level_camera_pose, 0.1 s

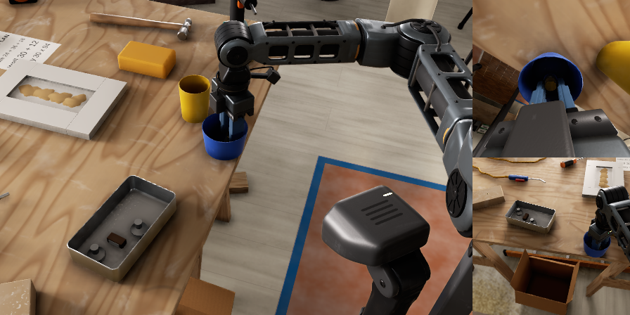R 22 789 865, 1 100 0, -50 1 87, 27. Camera 1690, 3 71 71, 100 -4 0
R505697466501600500450501587027

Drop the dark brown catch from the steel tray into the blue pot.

R505690466
